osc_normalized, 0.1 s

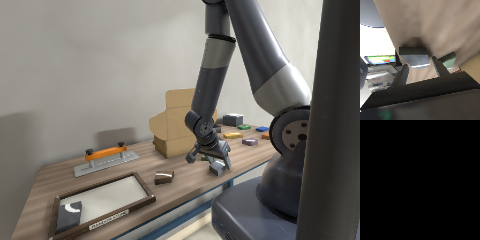R 323 14 23, 23 -52 -82, 91 41 0, 63. Base. Camera -143 374 322, 89 -40 -21, -41 -91 -5

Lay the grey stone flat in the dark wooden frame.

[0.001, 0.003, 0.003, 0.000, 0.000, 0.000, 0.58, 0.000, 0.000, 0.000]
